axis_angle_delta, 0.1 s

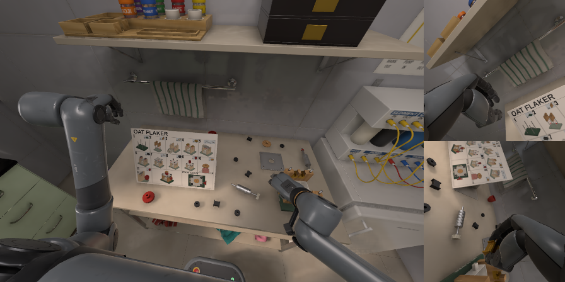R 432 -211 179, 37 -28 -89, 76 64 12, 23, tips 17 25 123, 25 65 125, 6 64 124, -13 42 57. L 498 421 406, 32 10 -94, -91 -24 -34, 14, tips 16 -31 123, 25 -62 124, 6 -62 124, -13 -40 66. Base. Camera 129 12 738, 68 11 -73, 16 -99 0

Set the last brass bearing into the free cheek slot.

right position: 0.8 -5.1 1.7; rotation: 0.00 -0.17 -0.98 8.6; gripper: 0.8; thumb: 0.3 2.8 -1.0; index: -0.1 -1.5 -0.5; middle: 0.0 -1.3 -0.5; ring: 0.0 -0.1 0.0
left position: 0.0 0.0 0.0; gripper: 1.4; thumb: 0.0 0.1 0.0; index: 0.0 0.0 0.0; middle: 0.0 0.0 0.0; ring: 0.0 0.0 0.0
base: 0.0 0.0 0.0
